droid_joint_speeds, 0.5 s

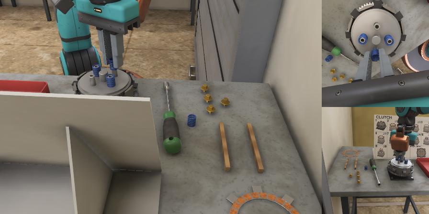R joints -23 -6 111 0 75 -123, 544 203 114, 0 0 -100, -56 -83 0, 16. Camera 1064 285 391, -79 2 -61, 3 100 0

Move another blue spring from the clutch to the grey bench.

[-0.22, 0.15, -0.21, 0.00, 0.06, 0.22, 1.00]
